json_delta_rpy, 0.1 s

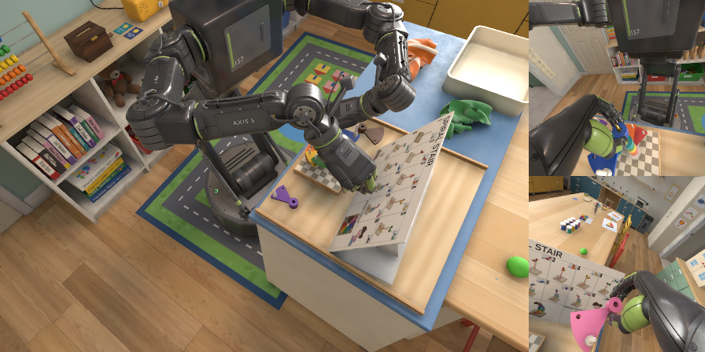R 609 -147 1099, -1 18 -98, 100 8 0, 23, tips 14 27 125, 25 64 126, 6 65 125, -10 43 56, -22 42 51. L 421 26 996, -25 23 -94, 68 73 -1, 22, tips 15 -26 124, 25 -63 126, 7 -64 126, -10 -43 56, -22 -42 51. Base. Camera 786 -518 1713, -43 33 -84, 67 74 -6

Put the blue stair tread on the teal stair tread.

{"right": {"grip": 0.08, "thumb": {"thumb_x": 1.0, "thumb_y": 0.2, "thumb_z": -0.4}}, "left": {"position": {"x": 0.6, "y": 0.3, "z": -6.3}, "grip": 0.08}}
